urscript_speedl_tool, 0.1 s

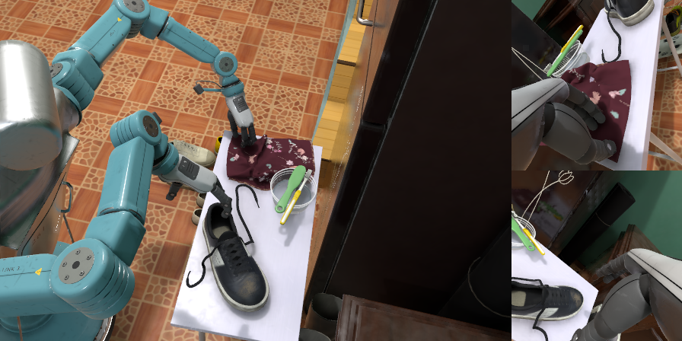R -58 924 627, 0 100 0, 98 0 -22, 96, tips 15 -12 123, 21 106 124, 4 106 125. L 31 1190 1035, 3 100 -4, -59 5 81, 28, tips 15 -25 125, 21 -68 125, 4 -68 125. Camera 1807, 5 79 61, 100 -6 0

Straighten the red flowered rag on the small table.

speedl(in_tool([0.000, 0.000, 0.000, 0.00, 0.00, 0.00]), a=5) # right
rq_move(0) # right
set_thumb([0.000, 0.000, 0.000]) # right
set_index([0.000, 0.000, 0.000]) # right
set_middle([0.000, 0.000, 0.000]) # right
speedl(in_tool([0.000, 0.000, 0.000, 0.00, 0.00, 0.00]), a=5) # left
rq_move(206) # left
set_thumb([0.003, -0.009, 0.000]) # left
set_index([0.000, 0.000, 0.000]) # left
set_middle([0.000, 0.013, 0.000]) # left
